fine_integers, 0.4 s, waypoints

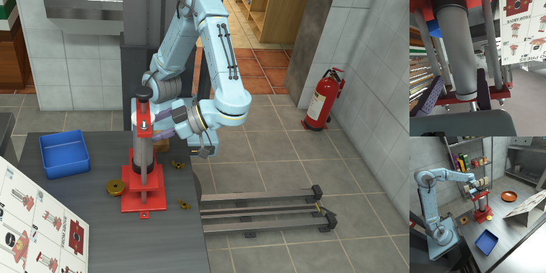R 508 -48 217, 0 -88 -47, 100 0 0, 62. Camera 1186 -103 804, -74 19 -65, 16 98 11
50769,-4839,21718,15638,15575,-9399,6164

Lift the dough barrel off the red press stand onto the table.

50452,-7914,21867,15651,15567,-9399,6164
